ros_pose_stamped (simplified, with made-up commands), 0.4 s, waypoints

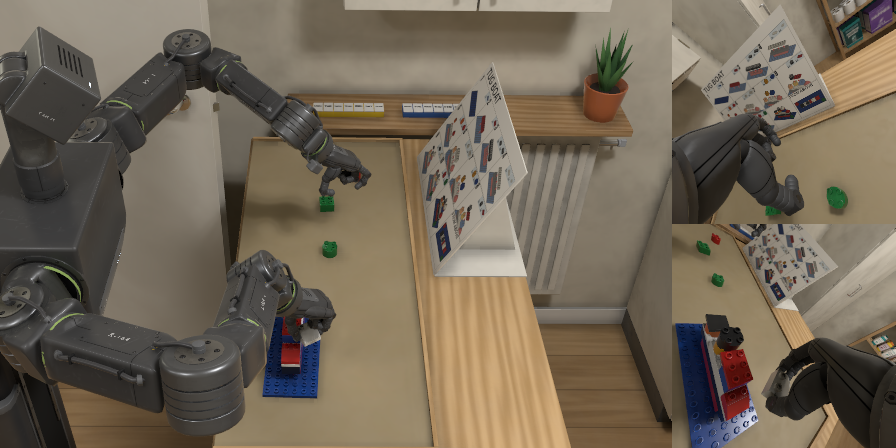R 447 -27 135, 0 0 -100, 85 53 0, 27, tips 13 18 104, 20 57 106, 5 57 105, -9 36 47, -18 35 43. L 513 319 163, 0 0 -100, -92 -39 0, 27, tips 13 -12 91, 13 -67 91, 5 -36 62, -8 -34 55, -18 -32 50. Base. Camera 471 -1004 1172, 1 77 -64, 100 -1 1
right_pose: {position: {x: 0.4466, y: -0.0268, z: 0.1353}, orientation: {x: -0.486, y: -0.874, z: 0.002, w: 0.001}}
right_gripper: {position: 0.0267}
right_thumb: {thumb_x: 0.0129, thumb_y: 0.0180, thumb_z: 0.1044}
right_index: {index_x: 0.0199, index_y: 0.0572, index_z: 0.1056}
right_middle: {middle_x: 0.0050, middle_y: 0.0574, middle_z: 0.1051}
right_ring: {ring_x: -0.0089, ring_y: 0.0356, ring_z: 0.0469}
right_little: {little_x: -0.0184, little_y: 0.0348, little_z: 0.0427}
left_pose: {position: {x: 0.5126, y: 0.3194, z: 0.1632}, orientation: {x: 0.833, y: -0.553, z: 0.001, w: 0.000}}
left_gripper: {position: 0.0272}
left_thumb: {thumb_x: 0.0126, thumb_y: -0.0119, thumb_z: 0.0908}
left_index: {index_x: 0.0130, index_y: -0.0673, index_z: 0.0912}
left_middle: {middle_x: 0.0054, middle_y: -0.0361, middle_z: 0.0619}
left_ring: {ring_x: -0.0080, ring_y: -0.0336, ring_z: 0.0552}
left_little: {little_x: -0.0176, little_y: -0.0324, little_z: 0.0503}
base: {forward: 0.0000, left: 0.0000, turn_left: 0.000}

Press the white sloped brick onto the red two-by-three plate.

right_pose: {position: {x: 0.4287, y: -0.0019, z: 0.1539}, orientation: {x: -0.634, y: -0.773, z: 0.002, w: 0.002}}
right_gripper: {position: 0.0122}
right_thumb: {thumb_x: 0.0137, thumb_y: 0.0332, thumb_z: 0.1006}
right_index: {index_x: 0.0189, index_y: 0.0487, index_z: 0.1036}
right_middle: {middle_x: 0.0045, middle_y: 0.0504, middle_z: 0.1033}
right_ring: {ring_x: -0.0091, ring_y: 0.0358, ring_z: 0.0467}
right_little: {little_x: -0.0180, little_y: 0.0343, little_z: 0.0431}
left_pose: {position: {x: 0.5126, y: 0.3193, z: 0.1632}, orientation: {x: 0.833, y: -0.553, z: 0.001, w: 0.001}}
left_gripper: {position: 0.0276}
left_thumb: {thumb_x: 0.0125, thumb_y: -0.0119, thumb_z: 0.0908}
left_index: {index_x: 0.0127, index_y: -0.0673, index_z: 0.0912}
left_middle: {middle_x: 0.0054, middle_y: -0.0364, middle_z: 0.0614}
left_ring: {ring_x: -0.0081, ring_y: -0.0331, ring_z: 0.0547}
left_little: {little_x: -0.0179, little_y: -0.0328, little_z: 0.0496}
base: {forward: 0.0001, left: 0.0001, turn_left: 0.000}
